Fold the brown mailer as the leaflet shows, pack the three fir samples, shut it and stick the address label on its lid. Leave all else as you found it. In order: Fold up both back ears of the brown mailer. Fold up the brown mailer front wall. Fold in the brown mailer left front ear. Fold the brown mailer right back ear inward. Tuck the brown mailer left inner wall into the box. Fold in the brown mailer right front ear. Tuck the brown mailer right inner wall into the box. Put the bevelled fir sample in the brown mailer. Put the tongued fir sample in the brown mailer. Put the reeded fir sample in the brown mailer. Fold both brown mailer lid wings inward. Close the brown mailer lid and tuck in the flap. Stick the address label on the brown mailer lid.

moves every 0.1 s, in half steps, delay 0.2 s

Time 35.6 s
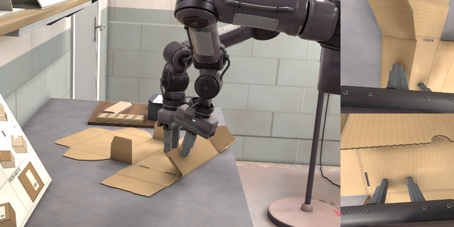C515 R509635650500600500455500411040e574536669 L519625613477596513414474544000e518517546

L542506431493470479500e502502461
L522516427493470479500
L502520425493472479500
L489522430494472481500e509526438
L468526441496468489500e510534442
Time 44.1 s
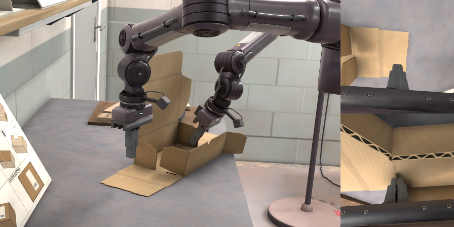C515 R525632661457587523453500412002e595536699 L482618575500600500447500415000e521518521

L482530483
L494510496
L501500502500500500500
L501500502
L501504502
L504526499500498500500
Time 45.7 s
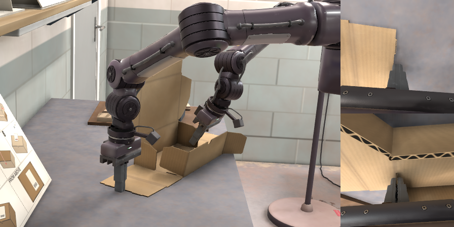C515 R525632661457587523453500412002e595536699 L478636569500600500451500413000e521529522

L508474516530500482500
L508472518533502480500
L510468524533502480500e507494483
L514470529532500483500
L515474533532500483500
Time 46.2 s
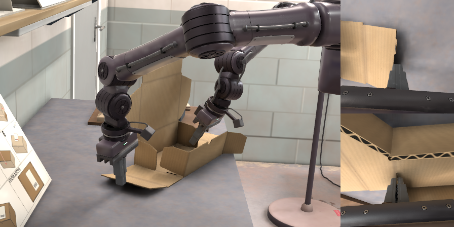C515 R525632661457587523453500412002e595536700 L479631570511597519452522415000e523528516

L519480538532502483500
L520486540530502483500
L520492542525502485500
L517490530519500487540
R504526499 L516476528516500490540
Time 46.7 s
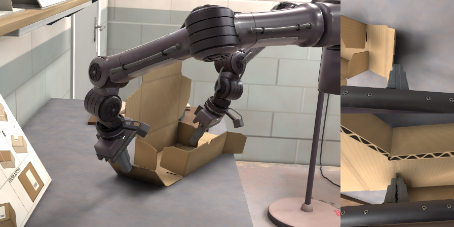C515 R525632661457587523453500412002e595536699 L482624578527584547459554427000e524530513

L515464527513500494540
L515458527509500495540
L515460527505500496540
L520466533504500499540
L522474539502500499540
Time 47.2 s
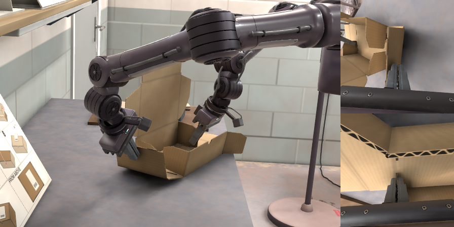C515 R525632661458588522452500412002e595536699 L486617584532576556463565433009e525530512

L525482542498500501540
L529486549496502501535
L537498566493504504500
L537512572490502508500e487498525
L539526571482502515500e485500530
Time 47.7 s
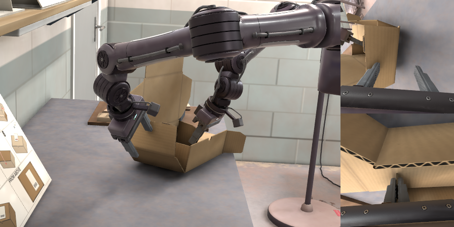C515 R525632662457587522452498412004e596536701 L490610590531576556464565433079e526528509

L538530568477502520500e486502534
L520528542477496527500e491498522
R507520502501498496500 L510520524484494529480e497496509
L508518518486494528500
L507516521488496527500
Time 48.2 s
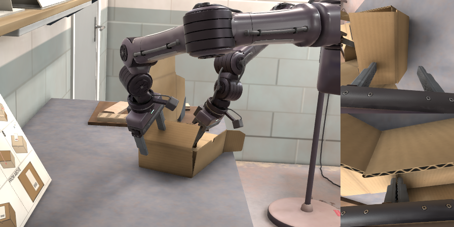C515 R525633661457588522453499412002e595536699 L497614605519587545456549425086e524528515

L507520527494496525500
R507518502 L505528528499496523500
R507514502496500493500 L499528517502494525500
R507508502494500489500 L496526506502494525500
R508504499494500487500 L491522497496494525500
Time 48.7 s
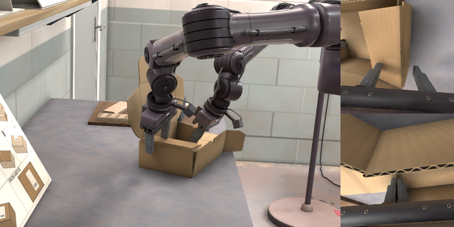C515 R525633661457588522454500411002e595536699 L498619611495592539450532420066e523529517

R508500499494500487500 L491522492487494525500
L494524496485494524500
R508504499497500497500 L494530494485494524500
L494530494486494522500
L496526495487494519500
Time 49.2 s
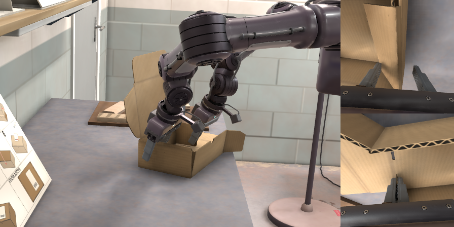C515 R525632661463591519454500411002e594535699 L496626611470590532449513415066e522533521

L499514496491496511500
L499504498496500506500
hold
L502502499498500501460
L502502499500500500460
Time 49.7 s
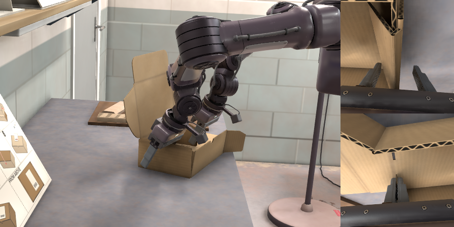C515 R525632661463591519454500411002e594535699 L495631610459588524451501413067e521535525

L502502499500500500460e498496507
hold
L499500498500500500460
L499500496498500501460
L497500492499498503500
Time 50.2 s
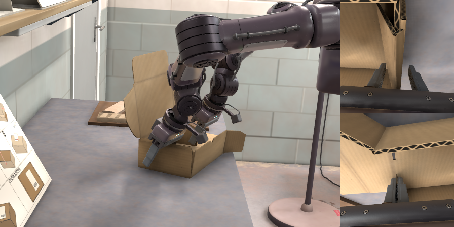C515 R525632661463591519454500411002e594535699 L495631610460588524450501413040e521534526

hold
hold
hold
hold
hold
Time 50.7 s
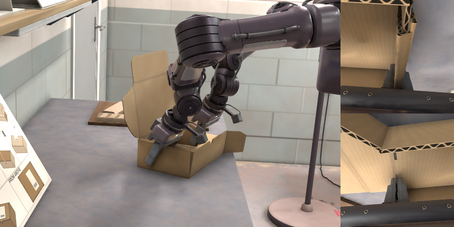C515 R525632660463591519454500411002e595535699 L494631609458588521453499412008e521534526

hold
L504504501501502497507
L504510501501496497500
L504520499501496497500
L504528499
